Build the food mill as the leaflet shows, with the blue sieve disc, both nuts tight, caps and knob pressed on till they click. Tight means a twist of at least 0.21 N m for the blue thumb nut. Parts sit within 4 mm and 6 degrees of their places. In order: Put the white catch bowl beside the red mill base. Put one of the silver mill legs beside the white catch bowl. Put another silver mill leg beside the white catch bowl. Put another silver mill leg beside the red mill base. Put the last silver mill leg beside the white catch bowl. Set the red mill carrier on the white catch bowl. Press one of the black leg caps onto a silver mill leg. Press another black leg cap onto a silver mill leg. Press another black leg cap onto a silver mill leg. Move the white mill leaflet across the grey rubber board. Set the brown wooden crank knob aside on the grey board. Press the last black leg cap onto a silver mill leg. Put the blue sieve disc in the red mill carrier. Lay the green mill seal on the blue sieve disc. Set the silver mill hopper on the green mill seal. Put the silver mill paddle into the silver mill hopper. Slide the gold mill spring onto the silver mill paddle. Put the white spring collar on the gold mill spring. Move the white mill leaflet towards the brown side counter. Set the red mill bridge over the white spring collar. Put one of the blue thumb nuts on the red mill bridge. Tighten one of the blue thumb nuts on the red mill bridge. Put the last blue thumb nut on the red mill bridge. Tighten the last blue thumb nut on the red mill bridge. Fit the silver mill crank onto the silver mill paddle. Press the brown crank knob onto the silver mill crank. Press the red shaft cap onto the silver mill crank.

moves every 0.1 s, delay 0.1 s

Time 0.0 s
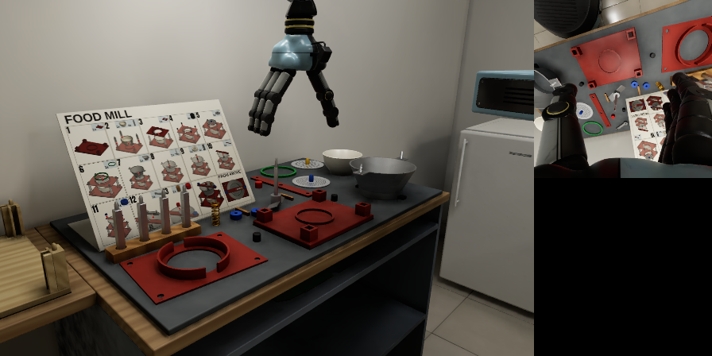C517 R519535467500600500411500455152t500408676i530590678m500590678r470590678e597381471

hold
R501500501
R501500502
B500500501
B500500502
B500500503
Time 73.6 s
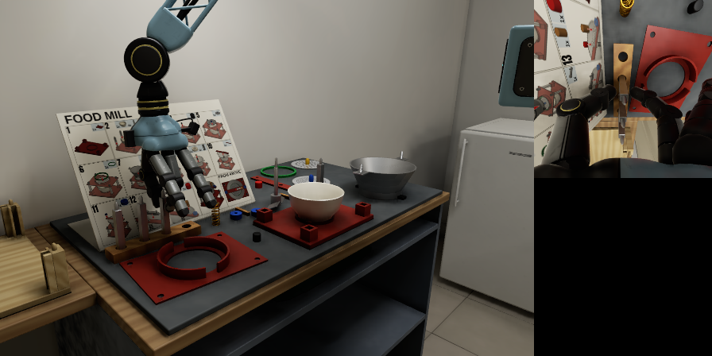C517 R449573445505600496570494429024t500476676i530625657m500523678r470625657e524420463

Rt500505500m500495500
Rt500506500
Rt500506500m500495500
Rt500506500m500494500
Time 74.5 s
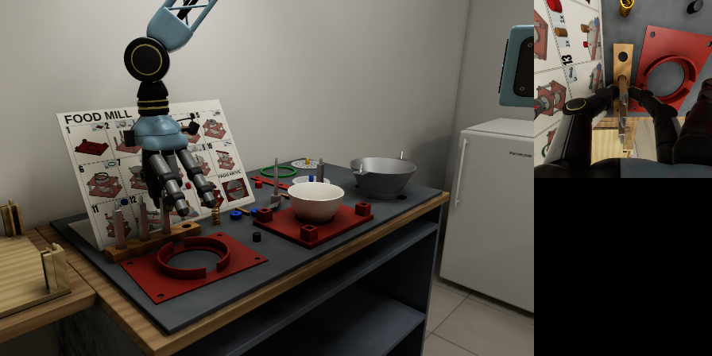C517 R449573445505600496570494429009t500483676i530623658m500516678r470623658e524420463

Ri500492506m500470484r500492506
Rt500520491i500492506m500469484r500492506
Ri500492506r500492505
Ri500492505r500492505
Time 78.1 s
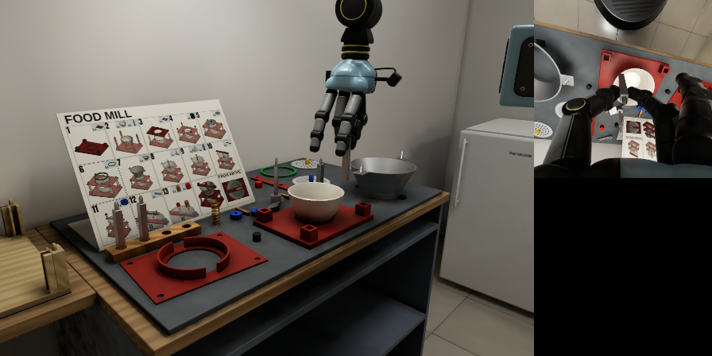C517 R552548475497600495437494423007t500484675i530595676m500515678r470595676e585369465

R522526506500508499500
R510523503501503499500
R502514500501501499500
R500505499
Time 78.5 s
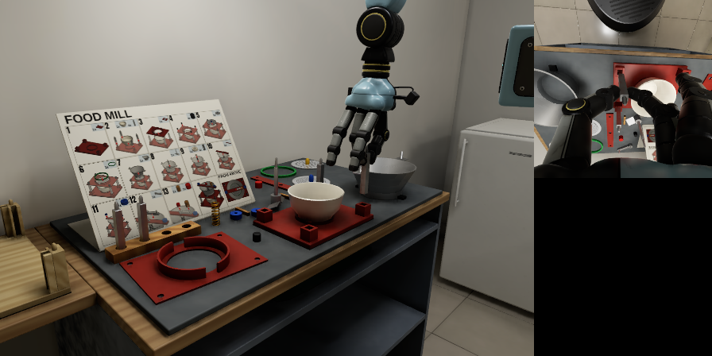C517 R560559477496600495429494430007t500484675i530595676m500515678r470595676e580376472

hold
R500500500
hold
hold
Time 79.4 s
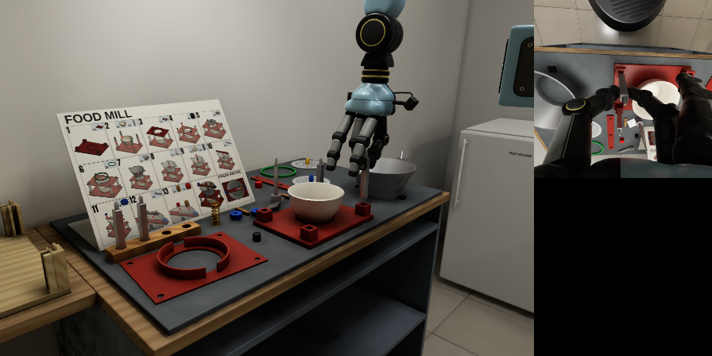C517 R560560478497600495429495430007t500484675i530595676m500515678r470595676e579377473

R501504501
R500504500
R500504499
R500505500
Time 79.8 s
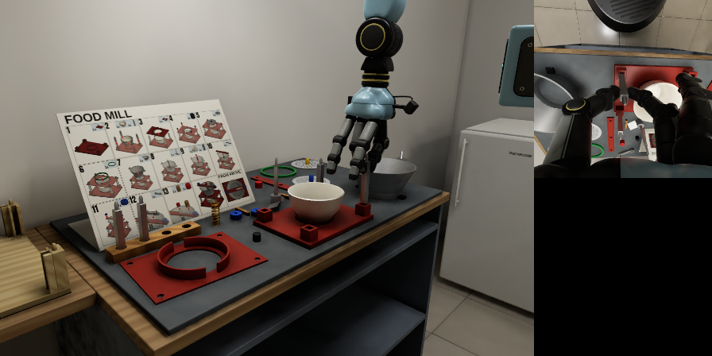C517 R560562478497600495429494430007t500484675i530595676m500515678r470595676e578379474

R500505500
R500505500
R500505500
R500505500
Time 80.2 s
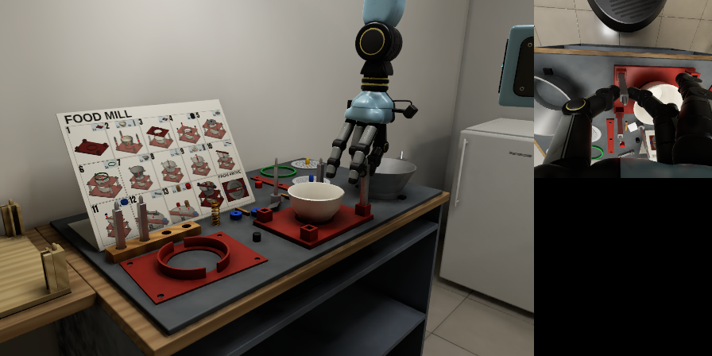C517 R561564478497600495429494430007t500484675i530595676m500515678r470595676e577381475

R500505500
R500506500
R500506500
R500505500
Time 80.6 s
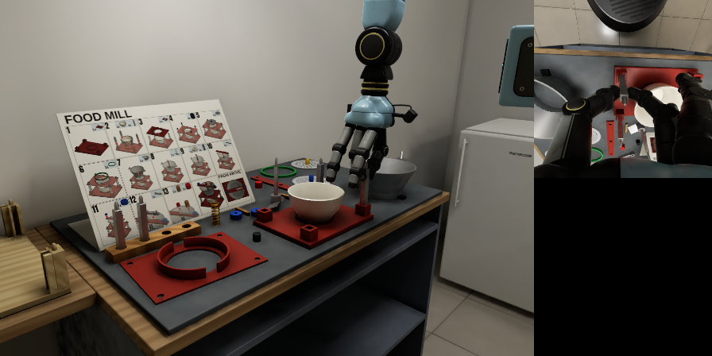C517 R561567478497600495429494430007t500484675i530595676m500515678r470595676e575383477

R500505500
R500505500
R500505500
R500505500
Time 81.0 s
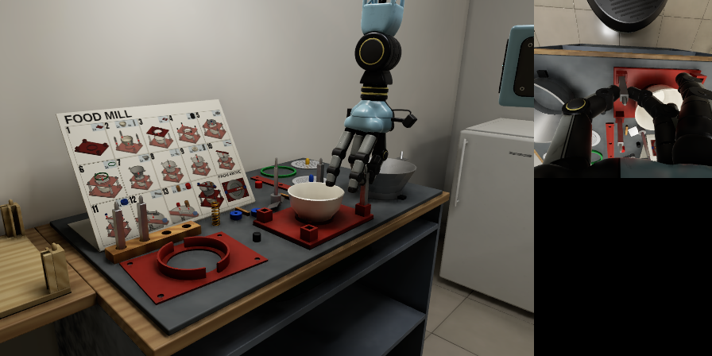C517 R560569478497600495429494430007t500484675i530595676m500515678r470595676e573385478

R501506499
R501506499
R500500500
hold
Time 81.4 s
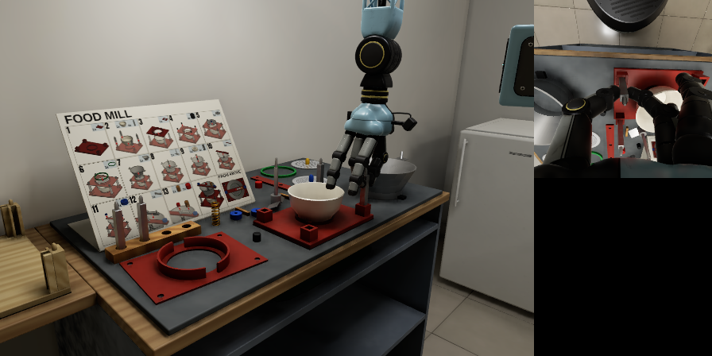C517 R561570478497600495429494430007t500485675i530595676m500515678r470595676e572386479

hold
hold
hold
hold
Rt500513495m500479491
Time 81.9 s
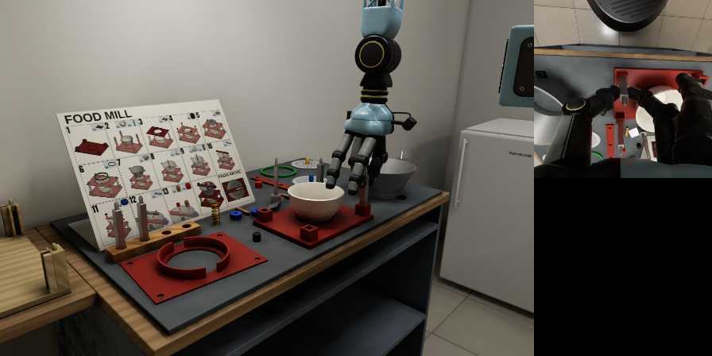C517 R561570478497600495429494430011t500483676i530595676m500517678r470595676e572386479

Rt500503499m500495498
Rt500499500m500501500
hold
Rt500499500
Rt500499500m500500499
Rt500496500m500503500
Rt500491500i500512493m500507500r500512494
Rt500488500i500518490m500510500r500517491
Rt500492500i500520488m500507500r500517490
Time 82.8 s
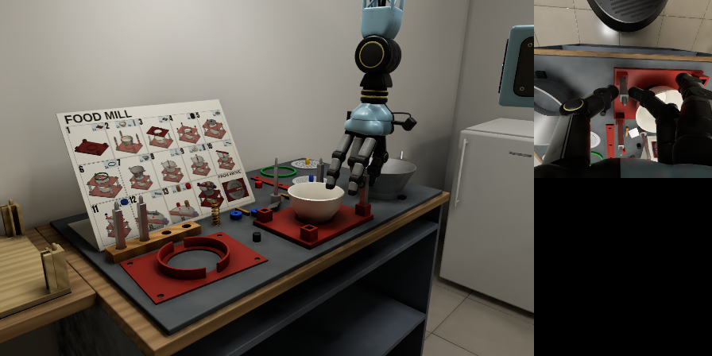C517 R561570478497600495429494430017t500479676i530597675m500520678r470597675e572386479

Ri500518488m500503500r500516489
Ri500513490r500514489
R500497500
R500490500i500503497r500506495
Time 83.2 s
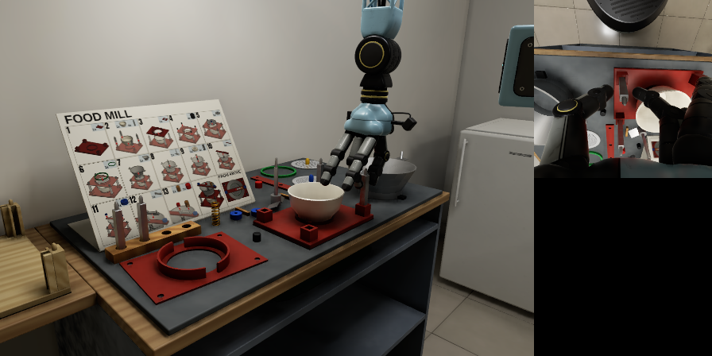C517 R561570478497600495429494430032t500472676i530622659m500526678r470620661e572386479

R500482499i500504497
R500477500
R497475499500499500500i500503497
R485474495500494500500
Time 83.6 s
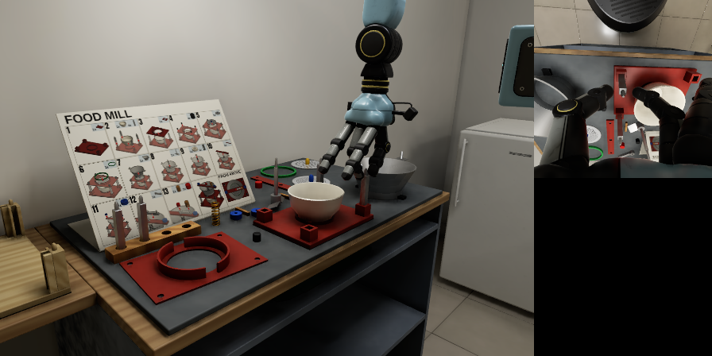C517 R560562478497600495429494430032t500471676i530624657m500526678r470624657e579378473

R472477491500490500500
R460485487499486500500
R454494485499483500500
R452500486500482500500
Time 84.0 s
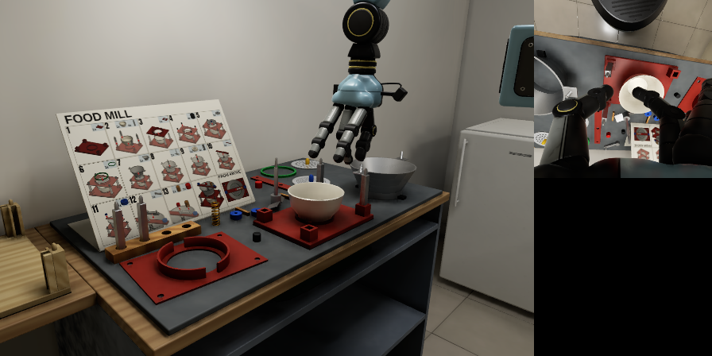C517 R547554473498600494442494418032t500471676i530625657m500526678r470624657e575373466

R452502484500482500500
R452503484500483501500
R453503485500483501500
R453503485500482500500
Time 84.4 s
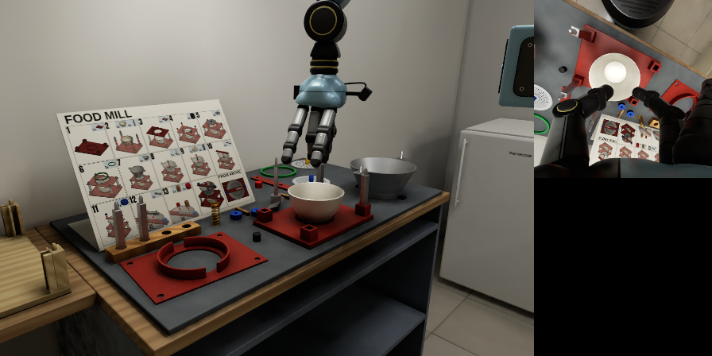C517 R527555466499600494466494406032t500471676i530625657m500526678r470624657e564377463

R452503484500482500500
R452503485500483501500
R453503485500483501500
R453502485500482501500
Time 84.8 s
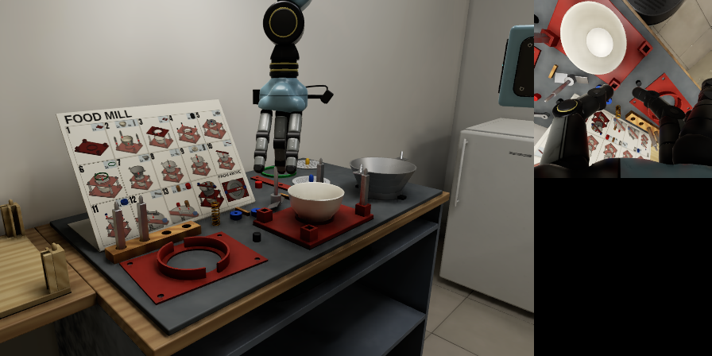C517 R509556460501600494489494401032t500471676i530625657m500526678r470624657e556382463

R452503484500482501500
R452503484500483501500
R453503485500483500500
R453503485500483500500e476520496
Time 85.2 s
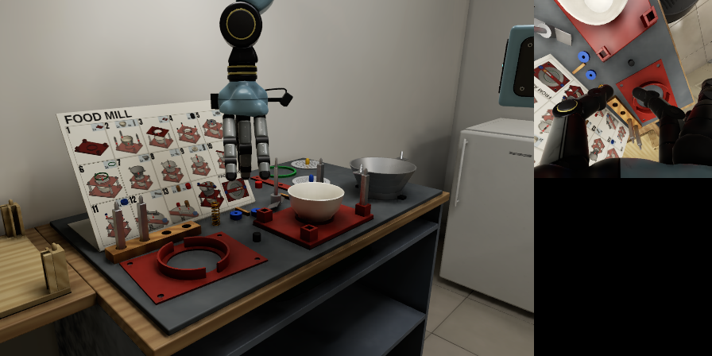C517 R486557452502600494519494402032t500471676i530625657m500526678r470624657e544392463

R453503484500482501500
R452502484500482501500
R453502484500483501500
R453503485500483501500
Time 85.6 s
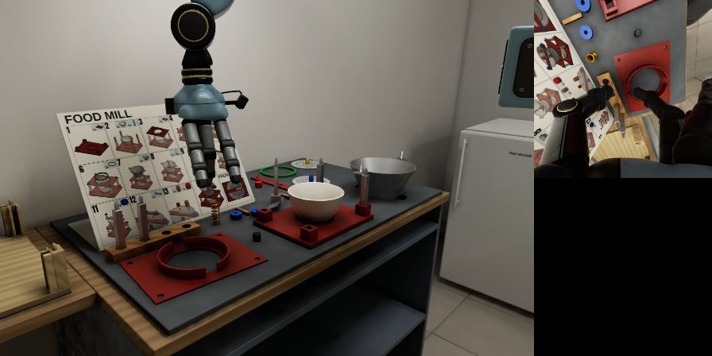C517 R465558445504600495545493411032t500471676i530625657m500526678r470624657e534402461

R454503485501483501500
R458503486501484501500
R465503488500487501500
R475504492500491501500
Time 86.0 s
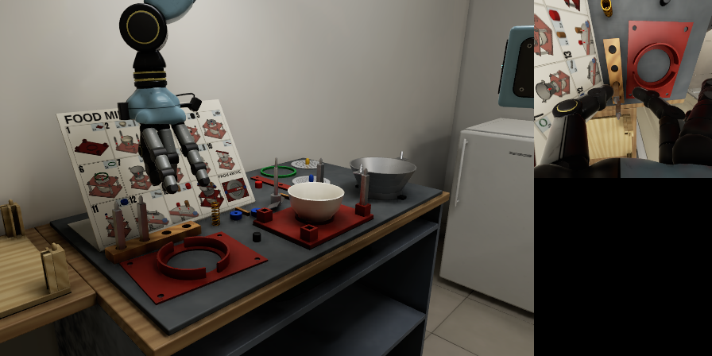C517 R446560438505600496565494425032t500471676i530625657m500526678r470624657e525413459

R485505496500495501500
R493504498500498501500
R498501499
hold
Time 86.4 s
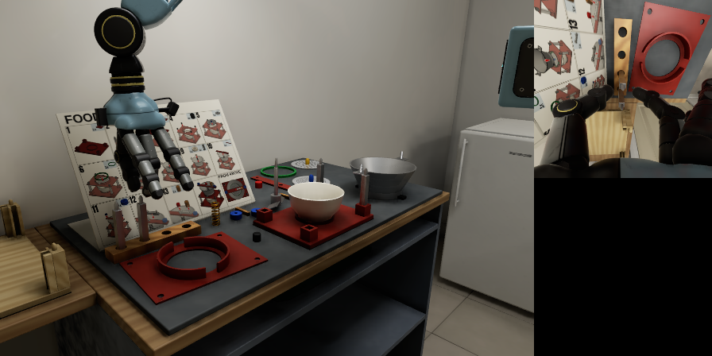C517 R441561436505600496570494429032t500471676i530625657m500526678r470624657e522416458

hold
hold
hold
hold
R500507500t500503500m500498500
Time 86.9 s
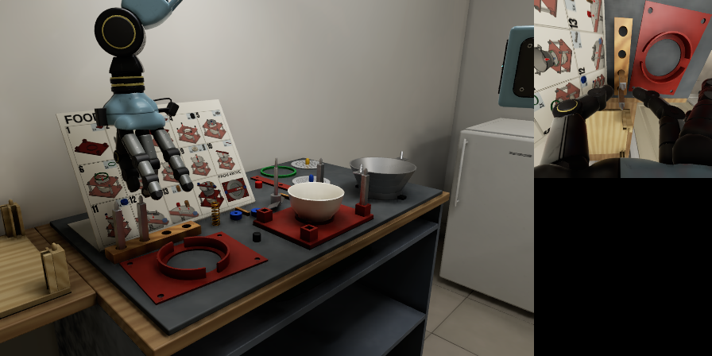C517 R441561436504600496570494429032t500471676i530625657m500526678r470624657e522416458

R499515500t500502500
R499521500t500508498i500496503m500489497r500497503
R499521499t500502500i500501500m500498500r500501500
R500517500t500505499i500500501m500494499r500499500
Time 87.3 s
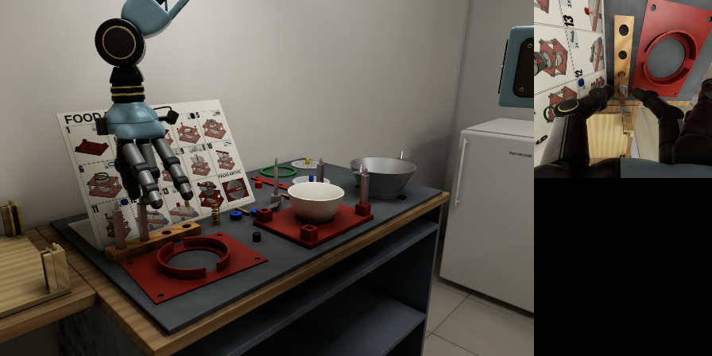C517 R440568436505600496570494429022t500475675i530623659m500521677r470624658e520421458

R501513500t500510497i500495504m500487496r500497503
R501507500t500499501i500501500m500502501r500502498
R500502500
Rt500494502i500505496m500509503r500504496
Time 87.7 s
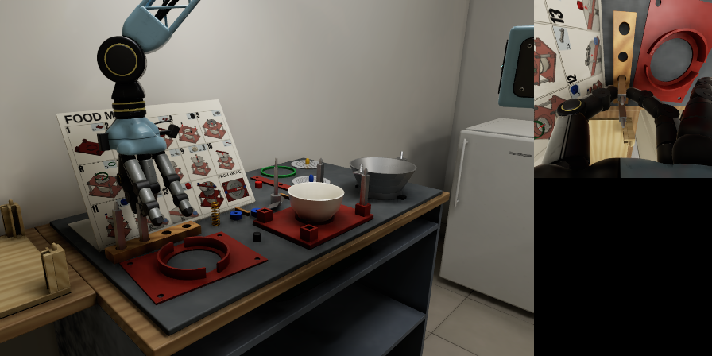C517 R440573436504600496570494429014t500479675i530619662m500517676r470622659e519424458

Rt500497501i500504496m500504501
Ri500502498
hold
Rt500502500m500498500
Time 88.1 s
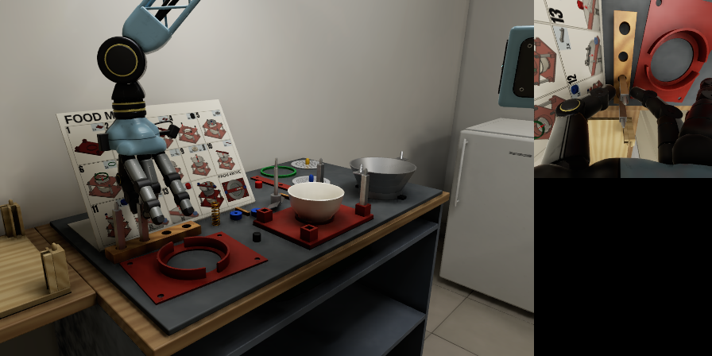C517 R440573436504600496570494429024t500475676i530624658m500523678r470625657e518424458

Rt500506500m500495500
hold
Rt500506500m500495500
Rt500506500m500495500
Rt500505500m500495500
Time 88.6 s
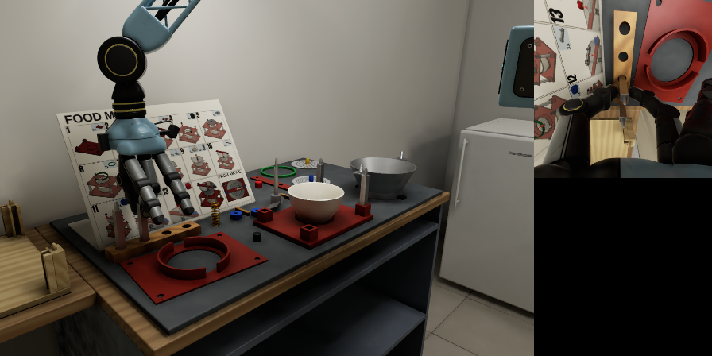C517 R440573436504600496570494429013t500481676i530624657m500518678r470625657e519424458

Rt500501499m500498499
Rt500508496i500497503m500487494r500496503
Rt500515493i500493506m500476488r500493506
Rt500520490m500469484r500493506
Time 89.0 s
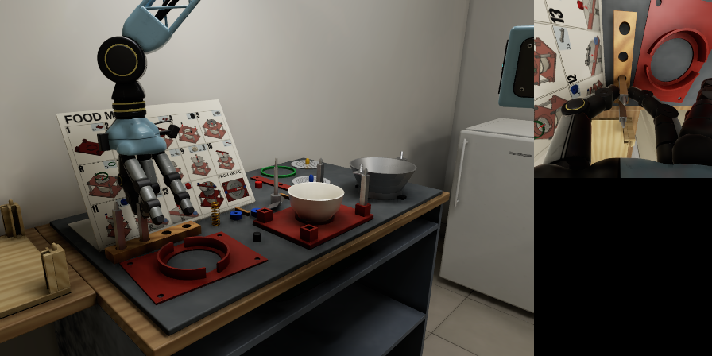C517 R440573436504600496570494429009t500484675i530622659m500515677r470621659e519424458

Ri500492506m500470485r500492506
R500498500i500492506r500492506
R500492500i500492506r500492506
R500485500i500492505r500492505
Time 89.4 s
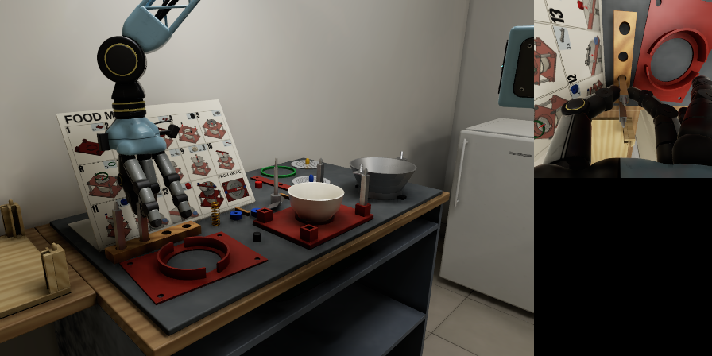C517 R440572436504600496570494429007t500484675i530612667m500515677r470612667e519423458

R500480500i500492505r500492505
R502477501i500492505r500492505
R515479507i500492505r500492505
R530483514r500491504
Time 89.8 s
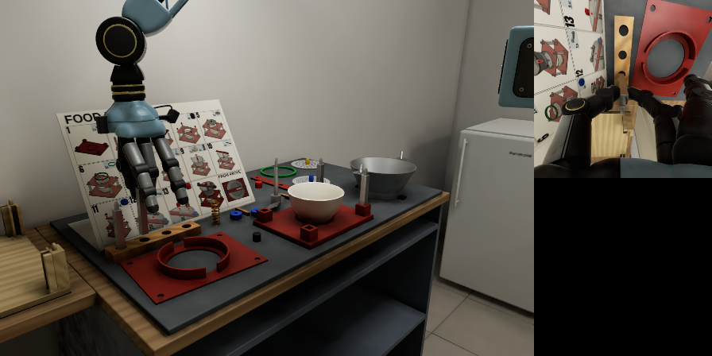C517 R443563437504600496570494429007t500484675i530603673m500515677r470603673e523415459

R542489520
R546493522i500499500r500495502
R548496523
R549497523
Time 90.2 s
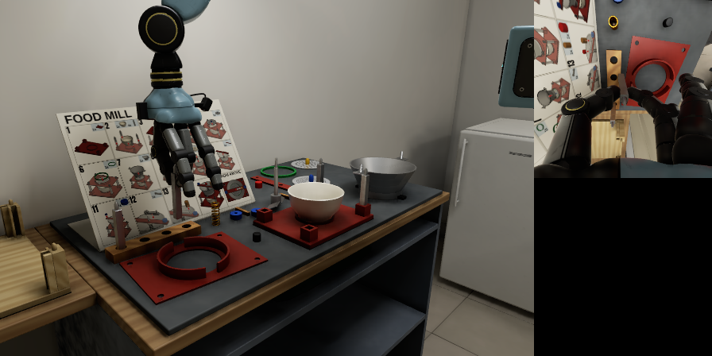C517 R459559445504600496570495429007t500484675i530599675m500515677r470596675e532407463

R549498523i500497501
R548499522
R548499523500500499500
R548498523i500497501
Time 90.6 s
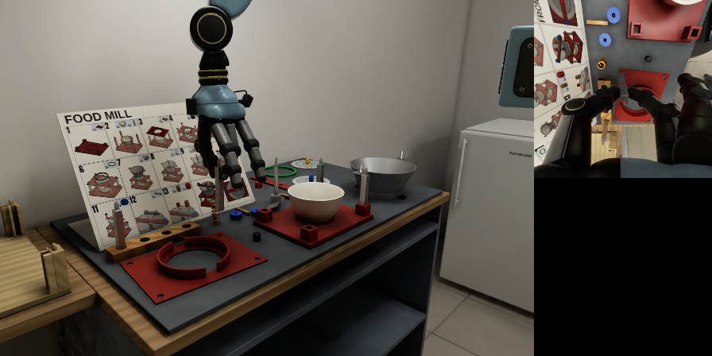C517 R482559457504600496571495429007t500484675i530597675m500515677r470595676e547396470

R545498521
R539498518
R528501513
R517503508
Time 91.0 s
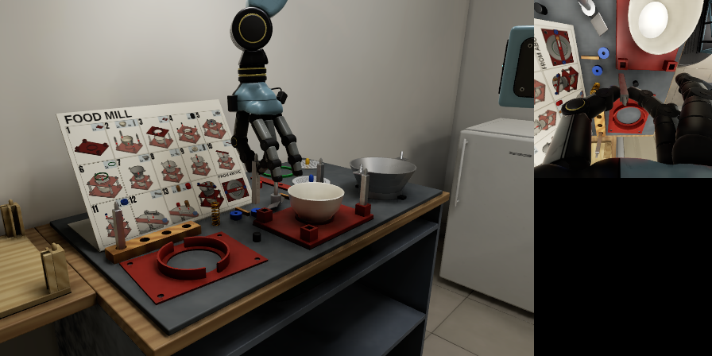C517 R499558465504600496571495429007t500484675i530594676m500515677r470595676e557391474

R509504504
hold
hold
hold
hold
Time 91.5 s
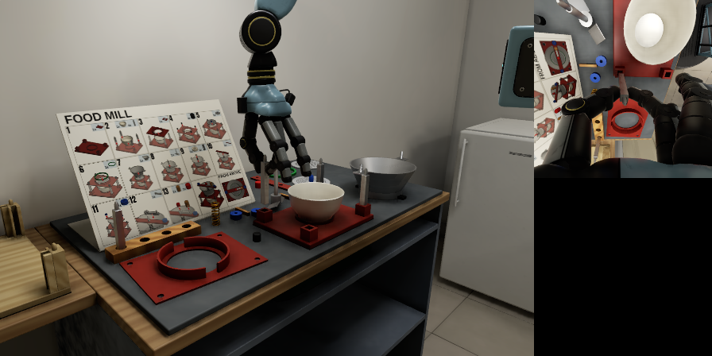C517 R501559466504600496570494429007t500484675i530594676m500515677r470595676e558392475

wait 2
R500501501
R500502502
R499504503
R499504502501499500500
R500504501
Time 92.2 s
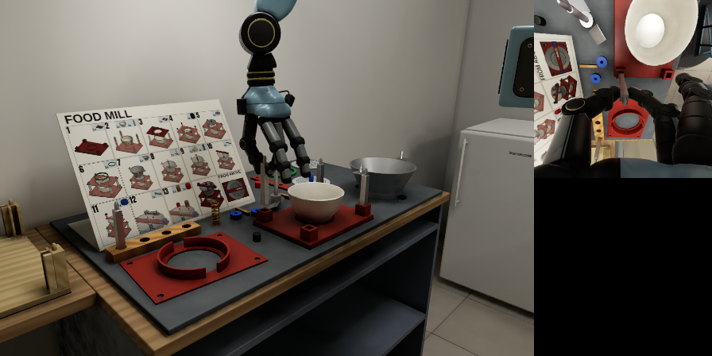C517 R501561467505600496571494429007t500484675i530594676m500515677r470595676e557393475

R500504500
R501504500
R501505500
R501505500
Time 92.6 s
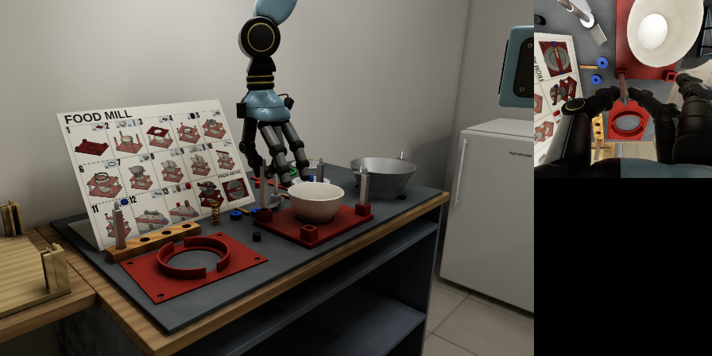C517 R501563467504600497571495430007t500484675i530594676m500515677r470595676e556394475

R500505500
R500505500
R500506500
R500500500
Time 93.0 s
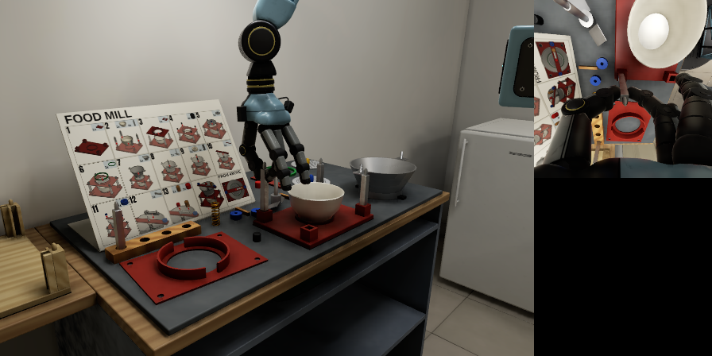C517 R501564467504600497571495430007t500485674i530594676m500516677r470595676e555395476

hold
hold
hold
hold
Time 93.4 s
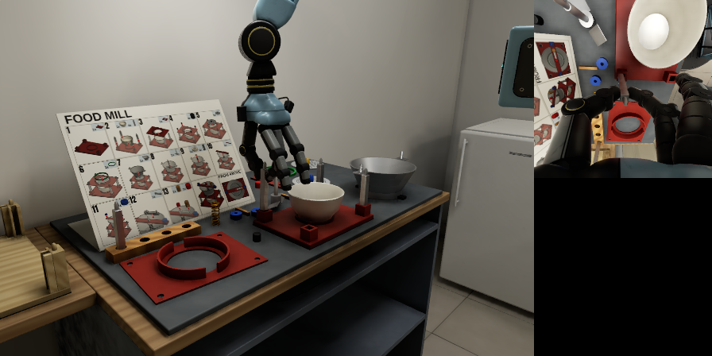C517 R501564467504600497571495430007t500485674i530594676m500515677r470595676e555395475

hold
R500495500
R500490499
R500489499
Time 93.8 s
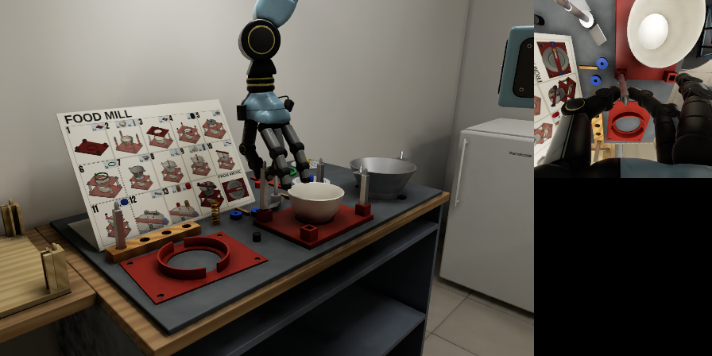C517 R501562467504600497571495430007t500485674i530594676m500515677r470595676e556393475

R500491500
R499494500
hold
hold
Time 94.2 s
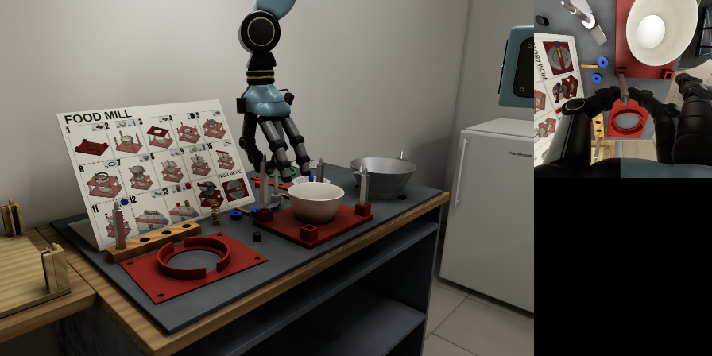C517 R501559467505600497571495430007t500485674i530594676m500515677r470595676e558392475

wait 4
R500501500
R501503500t500517492m500469484
R502504500
R501504500
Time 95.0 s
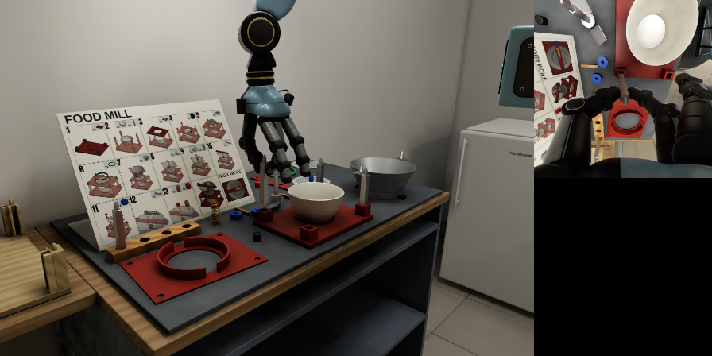C517 R501560467505600497571495430007t500485674i530594676m500515677r470595676e557392475

R500504500
R500504500
R501505500
R501505500
